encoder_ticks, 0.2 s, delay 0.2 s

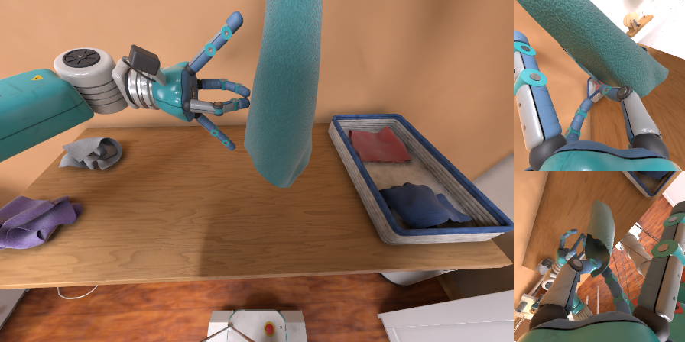R joints 109 35 -82 96 112 -84 -91, 398 -30 393, 1 1 -100, -99 13 -1, 0, tips 0 -5 121, 98 0 106, 0 9 122, -97 0 107. L joints 28 28 -35 88 -64 53 -169, 435 24 211, 0 -99 -13, -100 -1 1, 20, tips 0 8 123, 98 0 107, 0 -25 123, -99 0 106. Torso joints 631. Base. Head 0 48. Camera 155 0 353, 67 0 -74, 0 -100 0
3287,2451,1118,3145,3320,1090,1013,0,0,-5,121,98,0,106,0,9,122,-97,0,107,2361,2362,1647,3047,1318,2654,130,20,0,8,123,98,0,107,0,-25,123,-99,0,106,631,0,0,2048,2048,2594

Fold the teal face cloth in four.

3287,2451,1118,3145,3320,1090,1013,0,0,2,117,99,0,106,0,-2,116,-98,0,106,2366,2329,1641,3030,1316,2642,117,20,0,8,124,99,0,106,0,-25,123,-99,0,106,631,0,0,2048,2049,2594
